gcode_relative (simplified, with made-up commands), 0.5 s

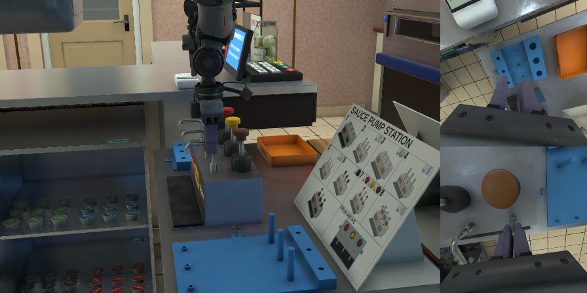R 379 -115 178, 0 0 -100, -1 -100 0, 10. L 416 384 276, 0 0 -100, 86 -51 0, 26. Base. Camera 217 -1286 561, 15 94 -31, 99 -16 -2

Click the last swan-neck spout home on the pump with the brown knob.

T1 G91 G1 X0.0 Y0.0 Z0.0 A0.0 B0.0 C0.0 S25.6
